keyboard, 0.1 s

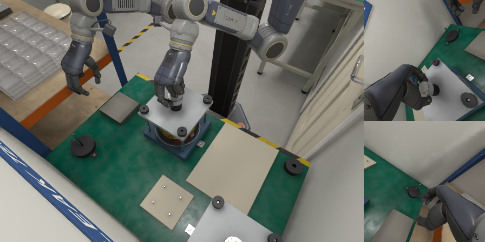R -296 518 471, 7 100 -5, -57 0 -82, 38, tips 15 20 124, 24 74 125, 6 74 125, -10 40 66, -22 39 60. L -31 496 406, 19 97 -15, 65 -1 76, 37, tips 12 -18 124, 23 -69 125, 7 -71 125, -10 -43 56, -22 -42 51. Base. Camera 691, -1 84 54, 100 2 0

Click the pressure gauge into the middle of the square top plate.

L> z4 thumb 0 2 0 index 0 -1 0 middle 0 -2 0
